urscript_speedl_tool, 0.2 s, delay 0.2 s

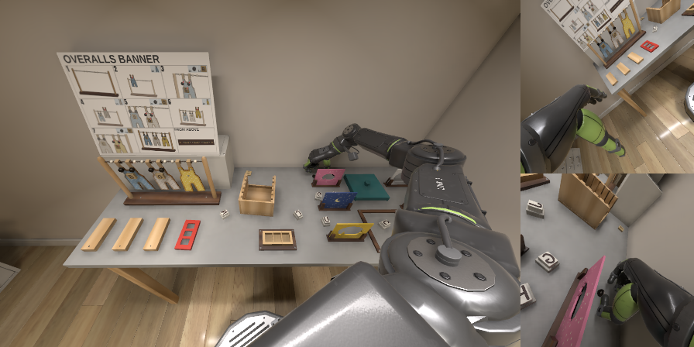R 244 541 562, 0 100 -1, -99 0 12, 13, tips 18 27 106, 17 67 108, 6 44 74, -10 40 66, -21 39 60. L -571 323 -54, 1 100 1, -11 1 -99, 96, tips 15 12 123, 21 -106 124, 4 -106 125, -13 -107 122, -28 -104 102. Base. Head -30 44. Camera 563, 0 69 72, 100 0 0

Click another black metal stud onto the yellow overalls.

speedl(in_tool([0.000, -0.002, 0.045, 0.00, 0.00, -0.03]), a=5) # right
rq_move(220) # right
set_thumb([0.000, 0.000, 0.000]) # right
set_index([0.000, 0.000, 0.000]) # right
set_middle([0.000, 0.000, 0.000]) # right
set_ring([0.000, 0.000, 0.000]) # right
set_little([0.000, 0.000, 0.000]) # right
speedl(in_tool([0.000, 0.000, 0.000, 0.00, 0.00, 0.00]), a=5) # left
rq_move(0) # left
set_thumb([0.000, 0.000, 0.000]) # left
set_index([0.000, 0.000, 0.000]) # left
set_middle([0.000, 0.000, 0.000]) # left
set_ring([0.000, 0.000, 0.000]) # left
set_little([0.000, 0.000, 0.000]) # left
set_base([0.000, 0.000, 0.00])
set_head([0.00, 0.00])
